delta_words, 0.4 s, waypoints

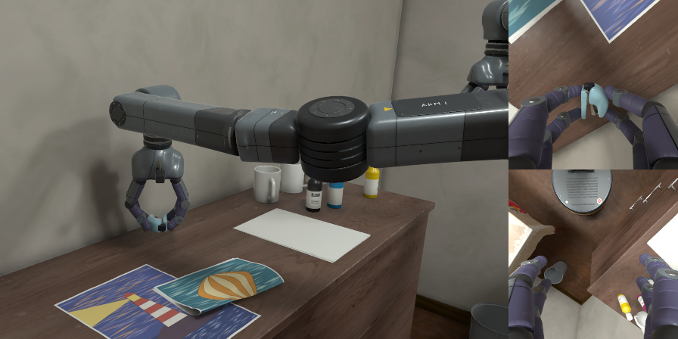R 568 191 1139, 0 100 0, -100 0 -9, 151, tips 22 -87 176, 22 87 176, -22 87 176, -22 -87 176. L -199 404 1010, -2 99 11, -98 0 -22, 33, tips 22 25 175, 22 -27 175, -22 -28 176, -22 29 176. Camera 466, 1 26 96, 100 -5 0

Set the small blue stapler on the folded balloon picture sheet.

R near 1 L right 11 up 2 near 11 tipaway 0 close 15t500496499i500506498m500508498r500491498
